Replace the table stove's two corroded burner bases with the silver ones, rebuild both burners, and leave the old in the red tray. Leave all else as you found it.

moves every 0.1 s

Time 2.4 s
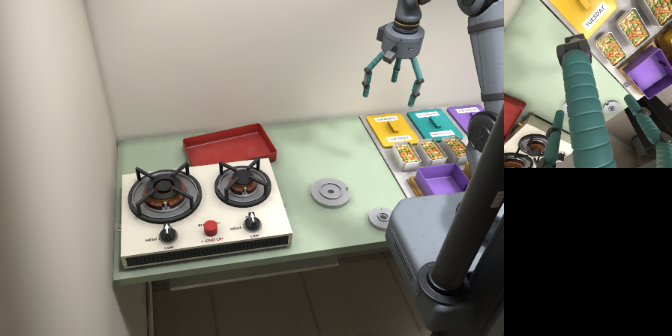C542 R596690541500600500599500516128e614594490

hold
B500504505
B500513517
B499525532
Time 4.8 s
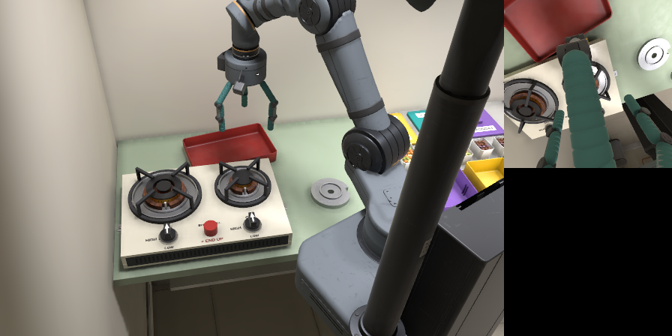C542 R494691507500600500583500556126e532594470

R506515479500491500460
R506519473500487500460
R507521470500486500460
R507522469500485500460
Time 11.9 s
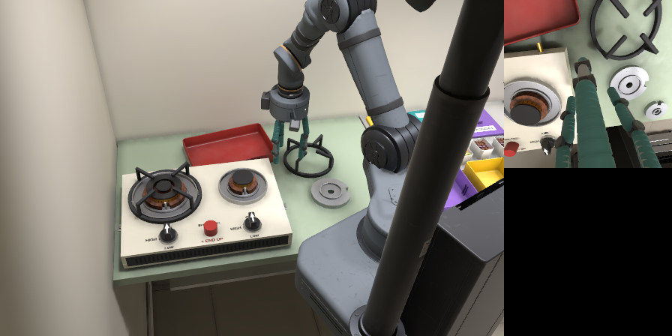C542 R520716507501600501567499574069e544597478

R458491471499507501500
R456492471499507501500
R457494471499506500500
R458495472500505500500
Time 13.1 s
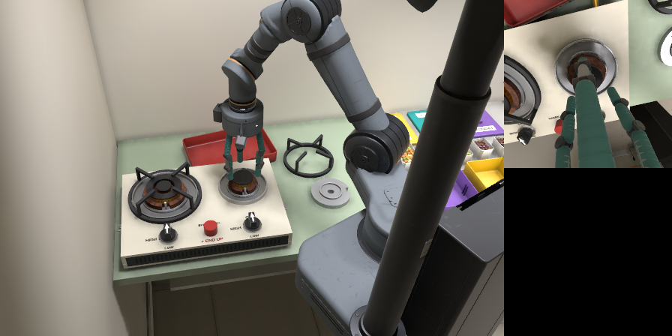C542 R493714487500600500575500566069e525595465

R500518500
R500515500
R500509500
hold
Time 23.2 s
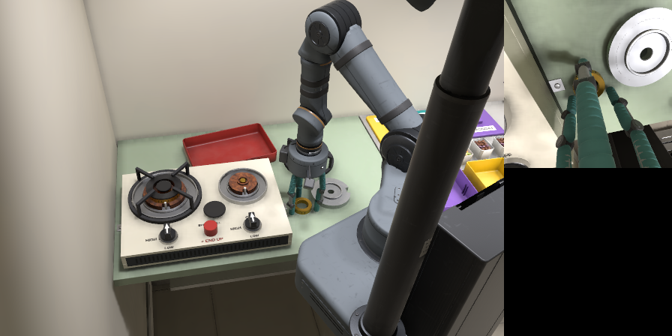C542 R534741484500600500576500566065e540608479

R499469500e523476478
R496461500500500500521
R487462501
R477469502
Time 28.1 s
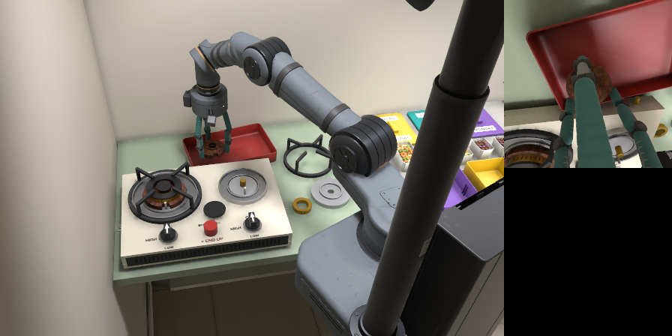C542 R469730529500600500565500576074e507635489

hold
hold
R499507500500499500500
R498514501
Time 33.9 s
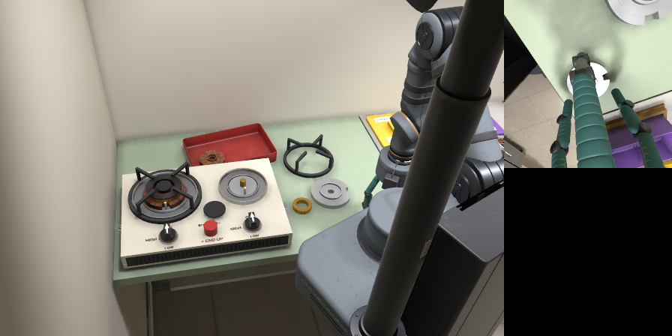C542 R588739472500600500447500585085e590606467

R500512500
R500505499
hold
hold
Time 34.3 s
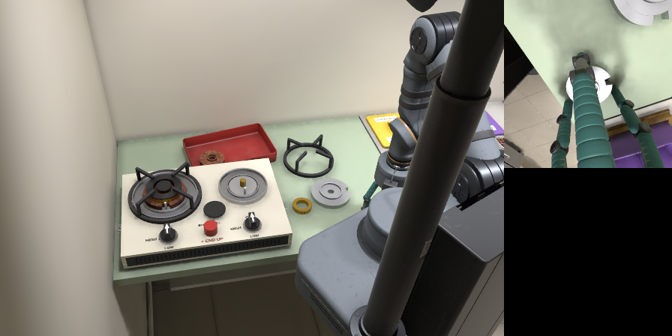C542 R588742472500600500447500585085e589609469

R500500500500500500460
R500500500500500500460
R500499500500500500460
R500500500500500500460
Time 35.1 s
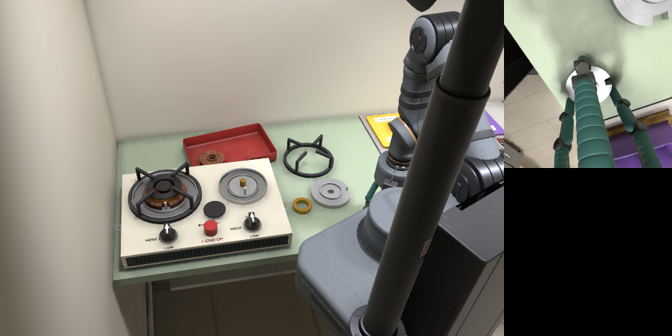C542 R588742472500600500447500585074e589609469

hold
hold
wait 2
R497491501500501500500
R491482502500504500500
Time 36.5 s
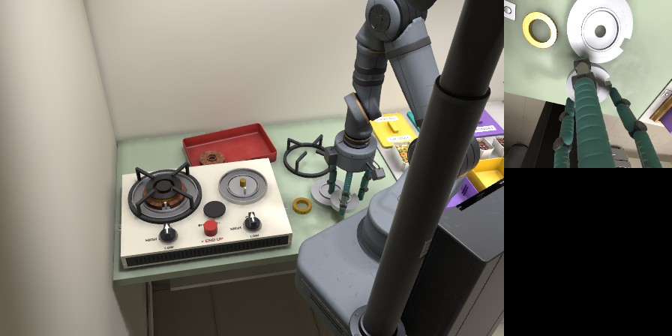C542 R559729477500600500534500594074e566597470

R469491506500533500500e510507464
R468491507501533501500e521514454
R472483508501539498500e515507461
R467480511503542498500e497502479
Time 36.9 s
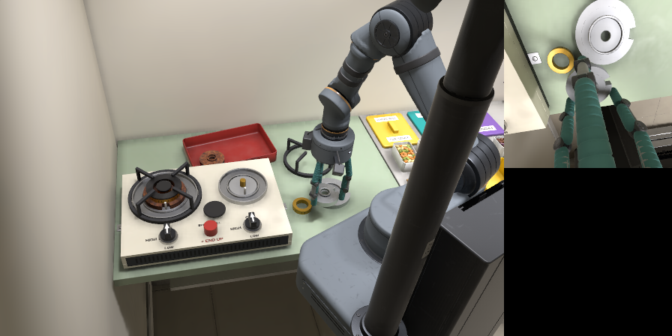C542 R545725479500600500576500565074e566599460

R466490508501536500500e488503495
R466493508500534501500
R469491506500534501500
R470491505501533501500
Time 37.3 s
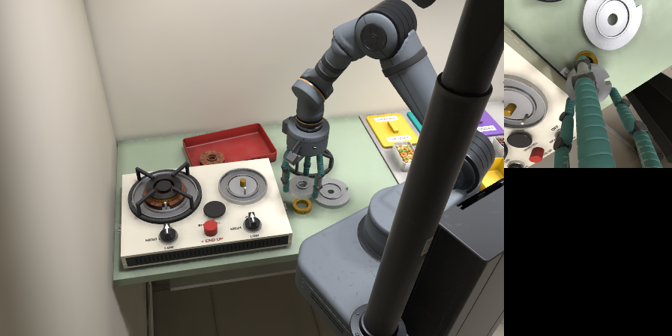C542 R531721481500600500598500518074e559600459

R468491506501534500500
R468492506500534500500
R468492506501534501500
R468492506501534501500
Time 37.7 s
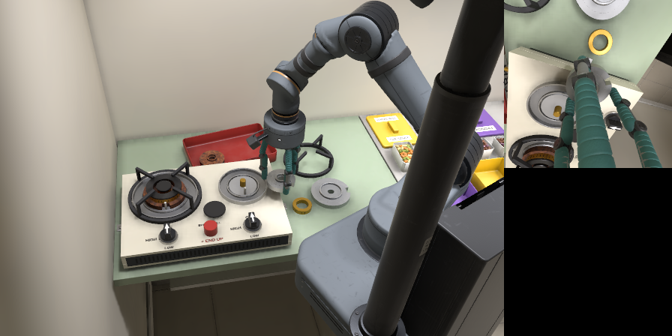C542 R516718484500600500594500466074e552602460

R468491506500534500500
R467492506500533500500
R463495507501531501500
R461497507501527501500
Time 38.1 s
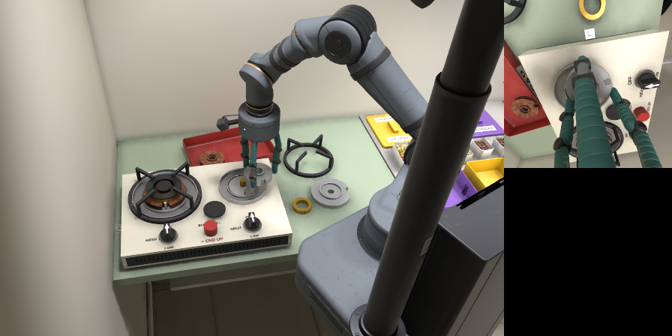C542 R501715486500600500567500426074e543605463

R468503505501518500500e479515505
R479508504501508500500
R491506502
hold
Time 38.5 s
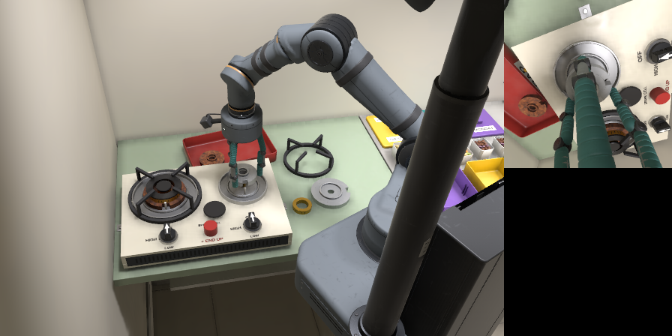C542 R493717488501600500557500418074e536610464

R500500500500500501500
hold
hold
R500503500
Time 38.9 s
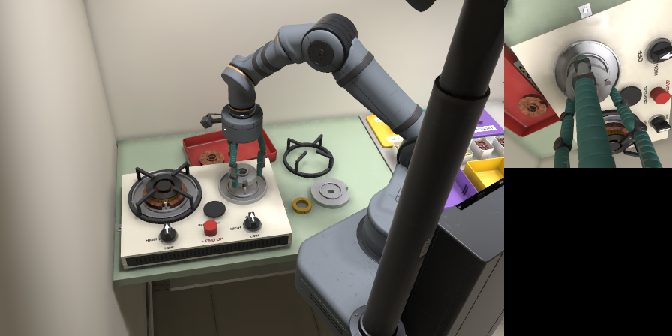C542 R493718488500600500557500418074e536610464

R501507499
R500509499
R500510500
R500509500
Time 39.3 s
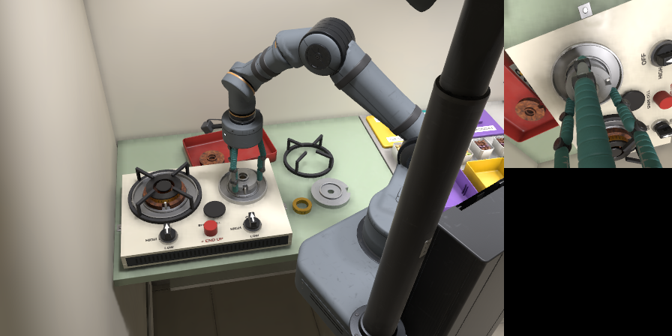C542 R493722487500600500557500418074e535612465

R500509500
R500508500
R500506500
R500503500
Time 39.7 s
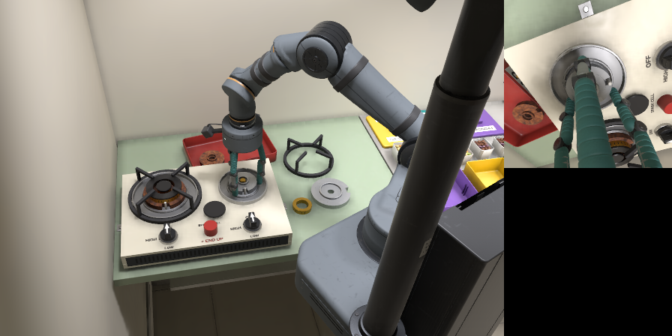C542 R493725487500600500557500418074e534614465

hold
hold
R500500500500500500513
hold
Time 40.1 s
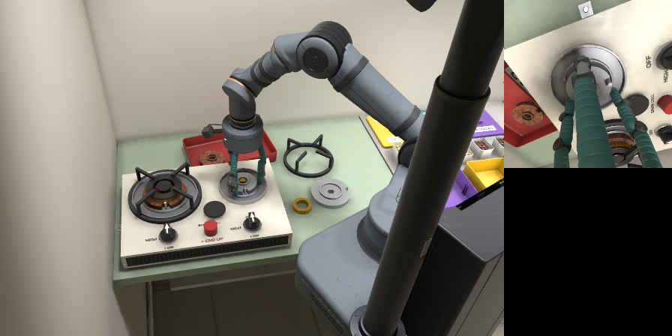C542 R493725487500600500557500418078e534615466

hold
hold
hold
hold
R500490500
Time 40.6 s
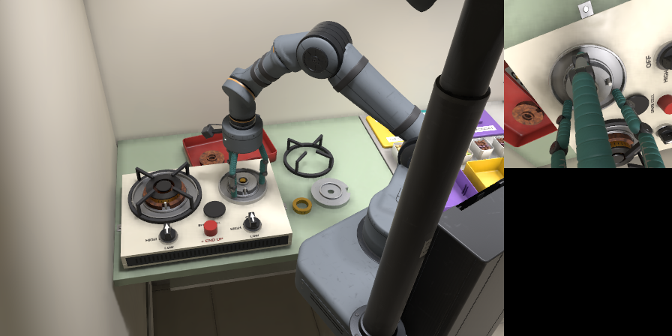C542 R493725487500600500557500418087e534615466

R502480500500499500478
R508477499500495500500
R515480498500490500500
R522488498500480500500
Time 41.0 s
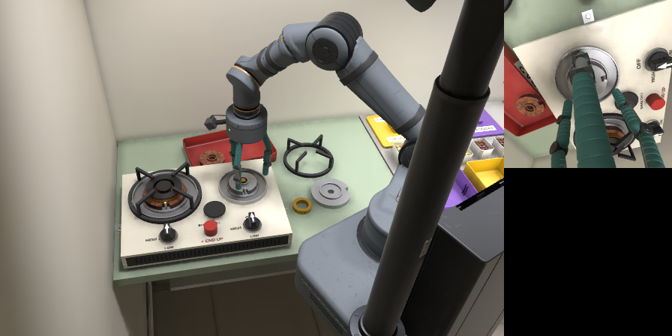C542 R496716487499600501564501423087e539608463

R528497497499471499500
R529502496499468499500
R530503497500468499500
R530503497500467500500
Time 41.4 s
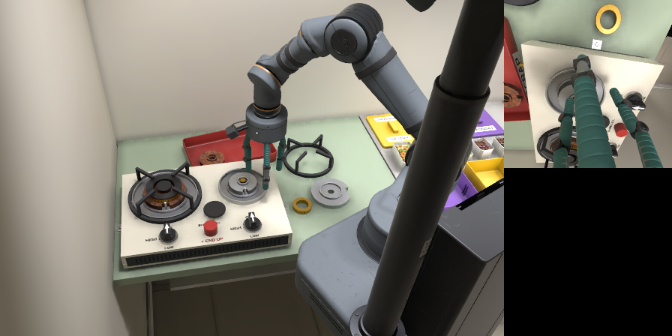C542 R509716486500600501592500460074e547603462

R529503497499467500500
R529505497500468499500
R528509497500467499500e515499497
R527511497500467499500
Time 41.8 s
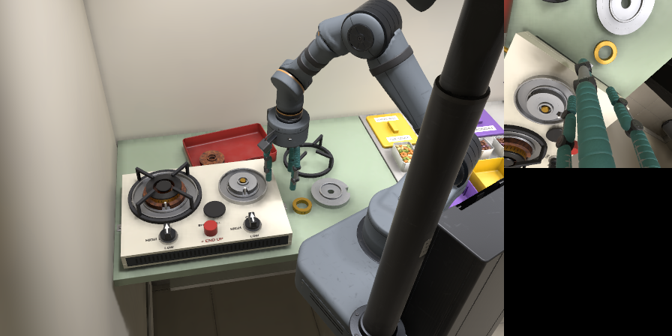C542 R521719485500600500600500510065e554601461

R527513497499467499500
R523517498499467500500
R520521498500469500500
R514523498500478500500
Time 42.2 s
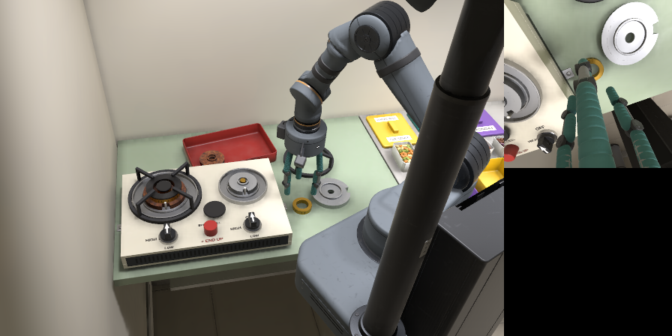C542 R532726484500600500583500556065e558603463

R507521499500488500500
R503513500500495500500
hold
R500500500500500500500
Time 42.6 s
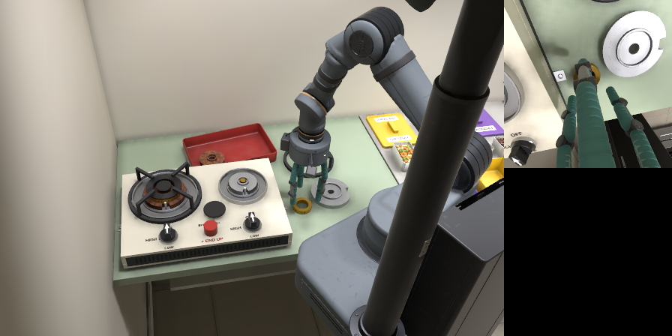C542 R534732484500600500576500566065e556606465

hold
R499501500
R499506500
R500512499
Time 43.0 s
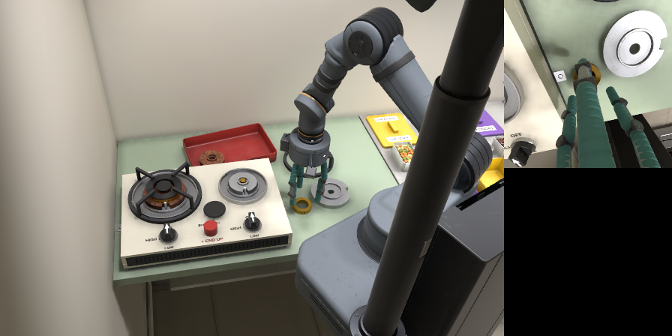C542 R534733484500600500576500566065e556607465

R500517499
R500519500
R500516500
R500511500
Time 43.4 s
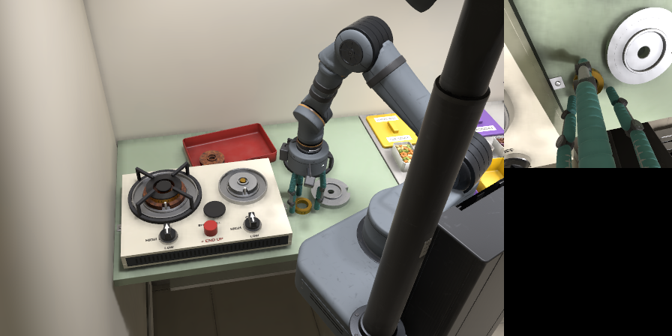C542 R534741483500600500576500565065e553613468

R500505500
hold
hold
R500500500500500500460
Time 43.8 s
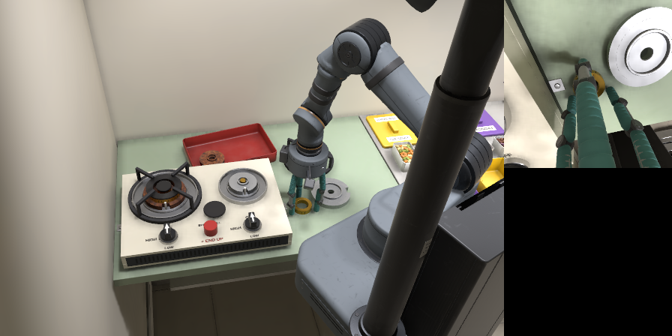C542 R534742483500600500576500565065e552614468

R500500500500500500460
R500500500500500500460
R500500500500500500460
R500500500500500500490
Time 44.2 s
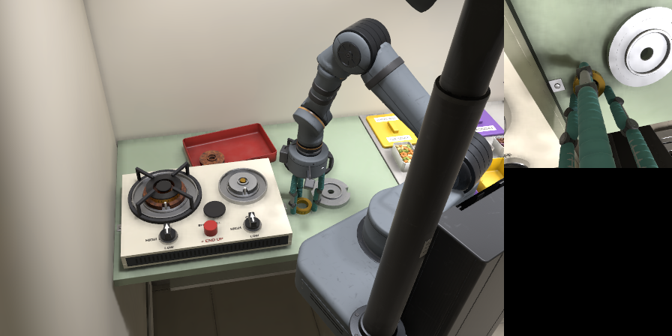C542 R534742483500600500576500565053e552614468

R500500500500500500490
R500500500500500500490
hold
hold
hold
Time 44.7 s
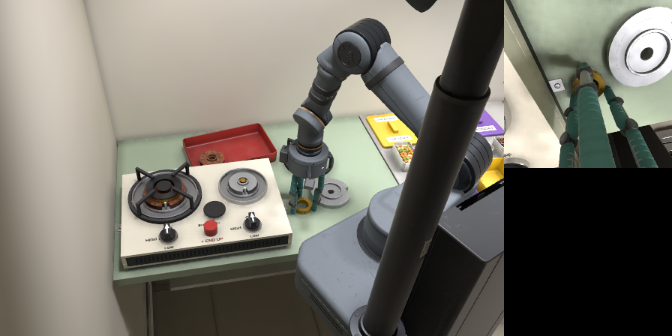C542 R534742483500600500576500565052e552614468

R500489500e506494494
R499476500
R492463501
R484456502
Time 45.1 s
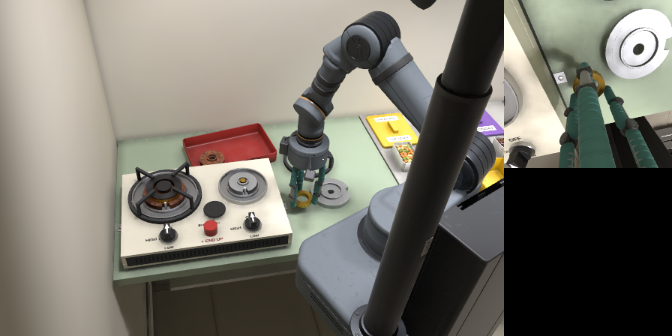C542 R533733484499600500576500565052e556607465

R470460504500500499500
R459469505
R452478505
R449483506
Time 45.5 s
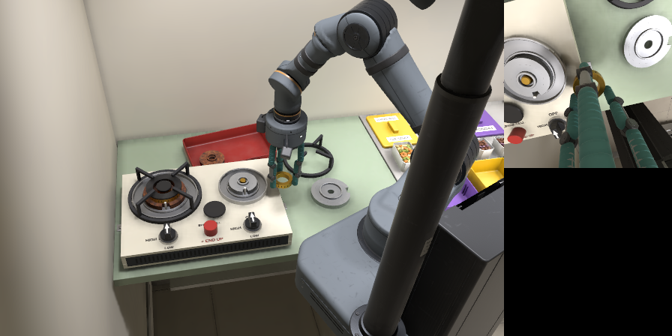C542 R516718485500600500576500565052e550601462

R448489506
R451494505
R461501504
R475507503
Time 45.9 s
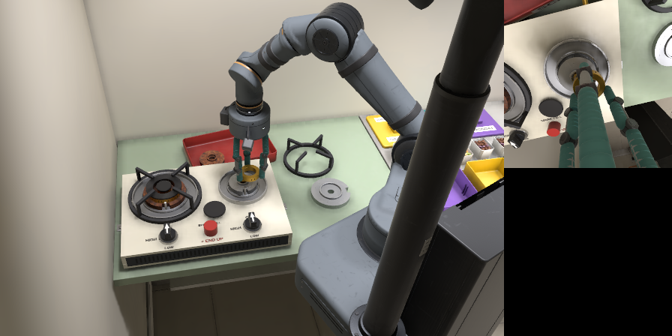C542 R496715487501600500576499566052e536605465

R489506502
R498501501
hold
hold
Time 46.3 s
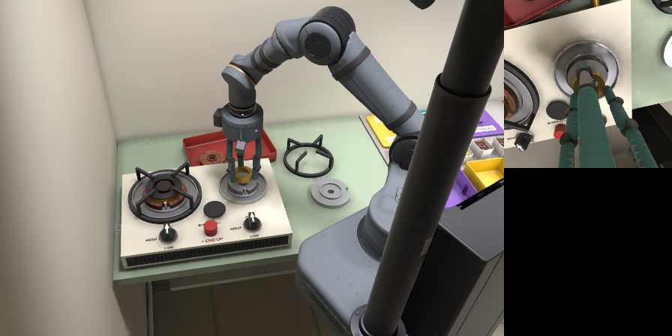C542 R493717488500600500576500565052e534607465

R500505500
R500509500
R500509500
R500507499e500508500
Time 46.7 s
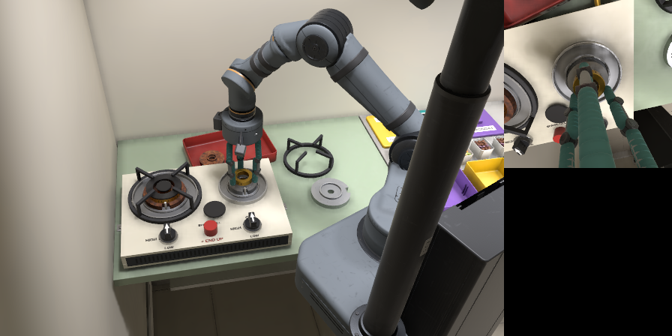C542 R493720488500600500576500565052e533609466

R500505499e499505500
R500503500e499504501
R500502501e501501500
hold
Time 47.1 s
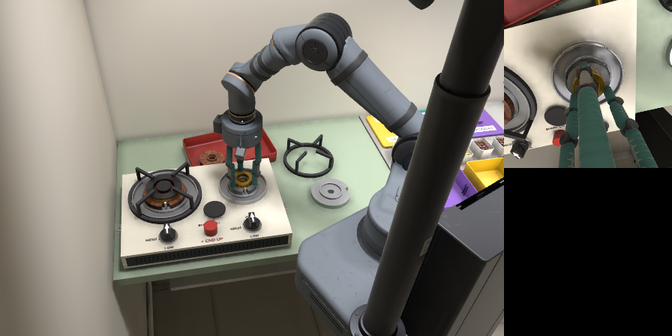C542 R493722488500600500576500566052e533610466

hold
hold
R499501500500500500513
hold
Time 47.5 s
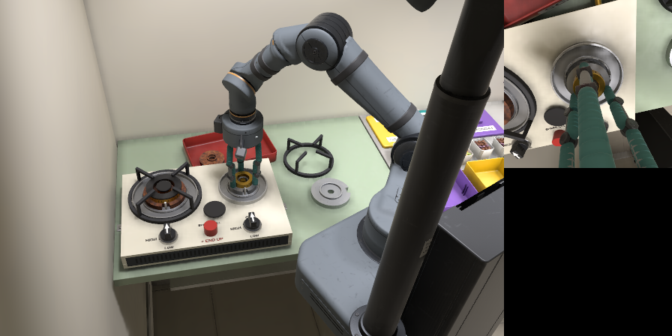C542 R493722488500600500576500565054e533610466

hold
hold
hold
hold
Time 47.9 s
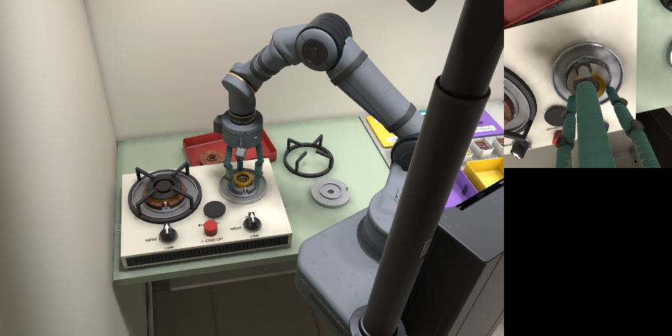C542 R493722488500600500576500565065e533610466

R500491499
R499483497500500500504
R495481493
R489486487
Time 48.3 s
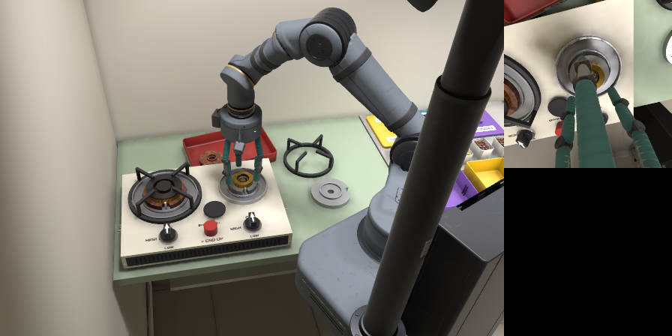C542 R491715485500600500576500565069e534607464

R480493477
R474500469
R472504465
R473507467
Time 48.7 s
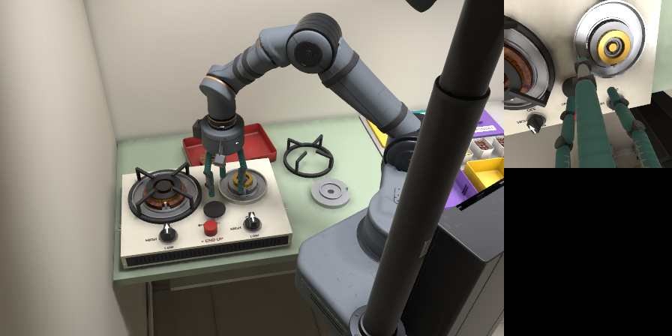C542 R480715472500600500576500565069e527607458

R479508474
R486507483
R493504492
hold
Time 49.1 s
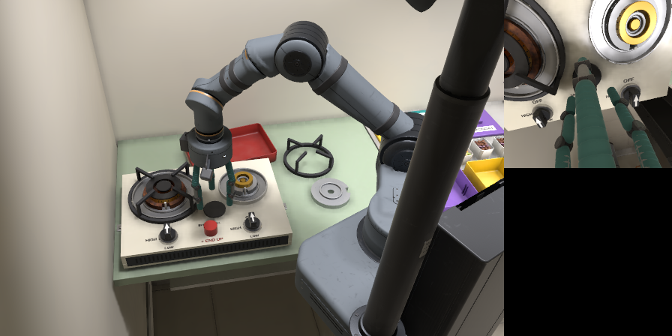C542 R475718465500600500576500565069e521609454

hold
hold
hold
R500506499
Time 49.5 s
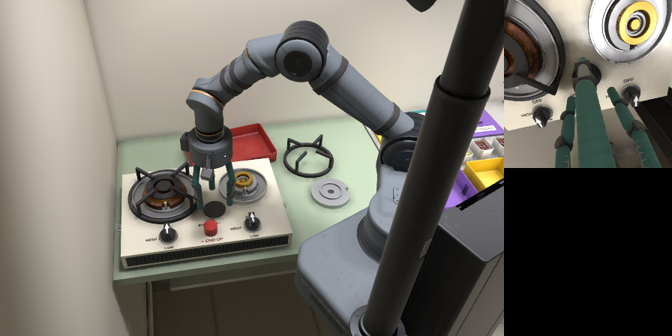C542 R475718465500600500576500565069e522609454

R500512499
R500516499
R500517500
R500515500
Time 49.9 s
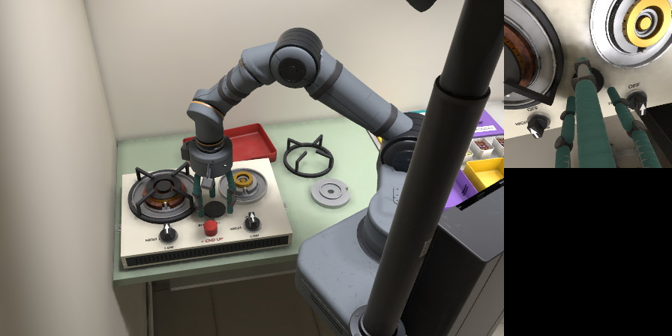C542 R475725465500600500576500566069e519613454

R500510500
R500505500
hold
hold
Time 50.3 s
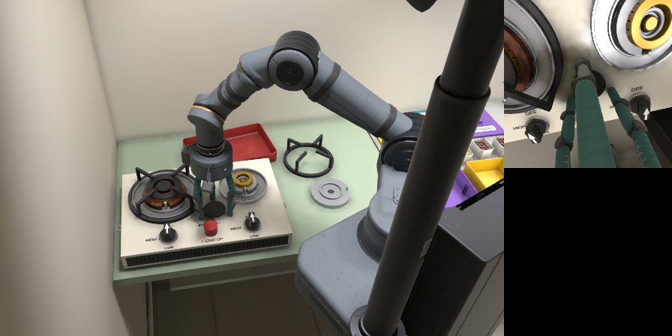C542 R475727465500600500576500565069e518614455

R500500500500500500460e502502500
R500500500500500500460e502502500
R500499500500500500460e502500501
R500499500500500500460e500500500
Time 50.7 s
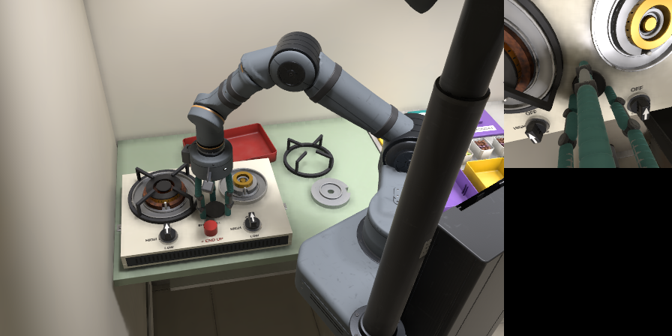C542 R475727465500600500576500565057e519615454

R500500500500500500460e499500500
R500500500500500500490e500500501
R500500500500500500490e500500501
R500500500500500500490e499501501
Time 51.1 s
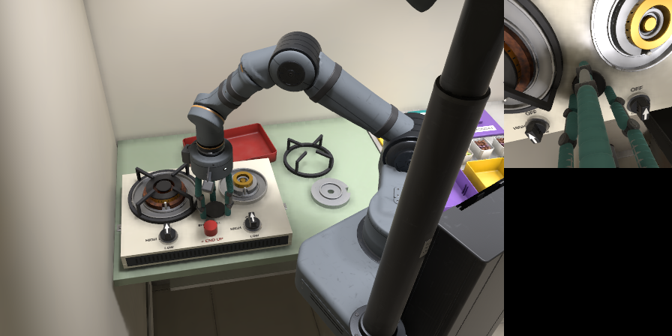C542 R475727465500600500576500565056e519615455

Re500500500
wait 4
R500490500
R500480501
R504474504
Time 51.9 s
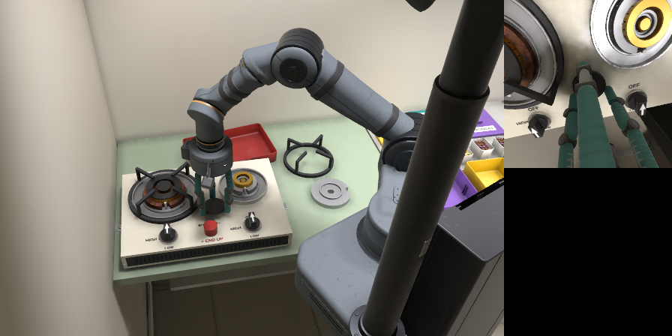C542 R475723465500600500576500565056e520612454

R509473509
R517481521
R524490531
R529496536
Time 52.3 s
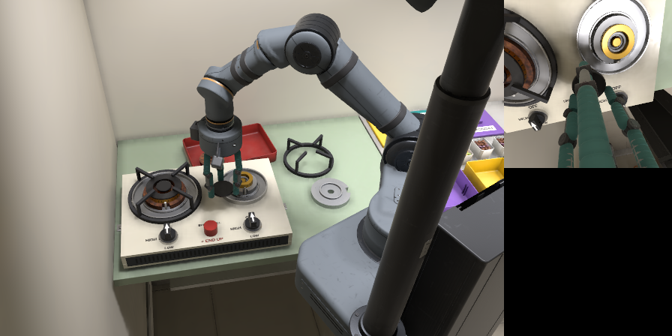C542 R482715474500600500576500566056e528606458

R530499536
R525501529
R517502521
R508501511
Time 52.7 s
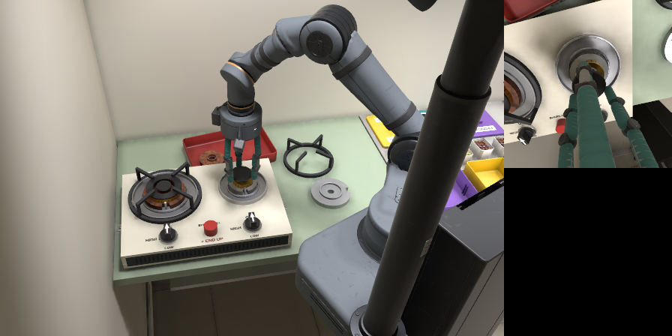C542 R492715487500600499576501565056e535606465

hold
hold
hold
hold
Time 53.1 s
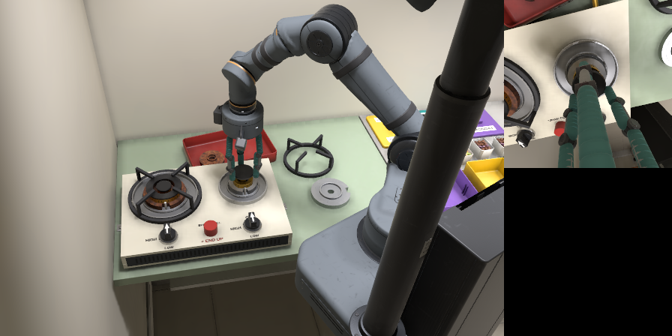C542 R493715488500600500576500565056e535606465

R500505500
R500509500e499507501
R500509500e499508501
R500507500
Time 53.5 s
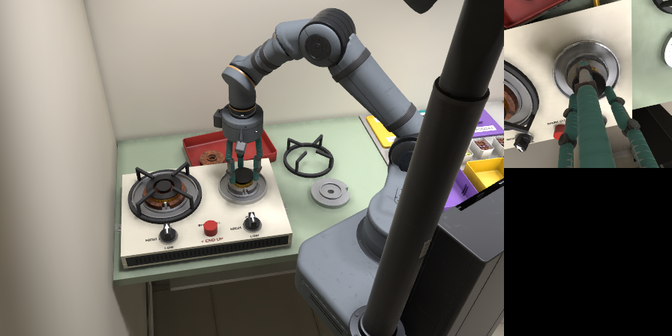C542 R493718488500600500576500565056e534608465

R500505500
R500504500
hold
hold
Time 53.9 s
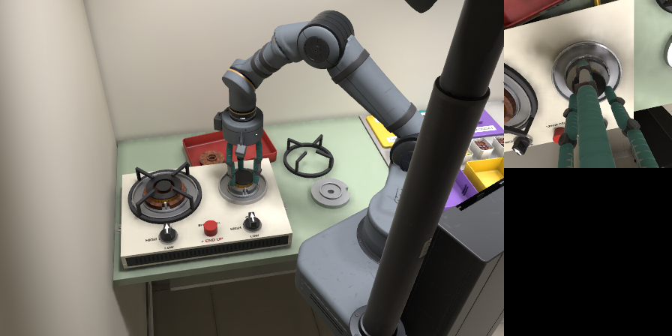C542 R493720488500600500576500565056e534609466

hold
R500501500500500500513
hold
hold
hold
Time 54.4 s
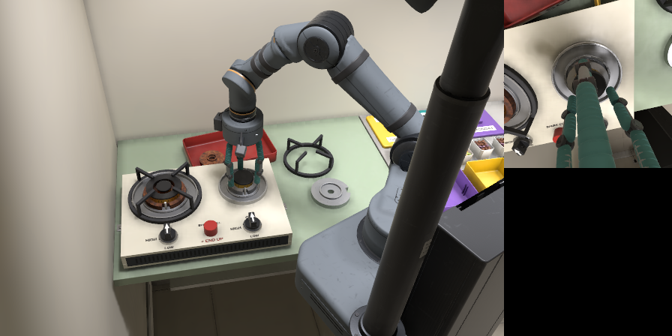C542 R493720488500600500576500565069e534609466

hold
hold
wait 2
R501490501
R504481502500499500465
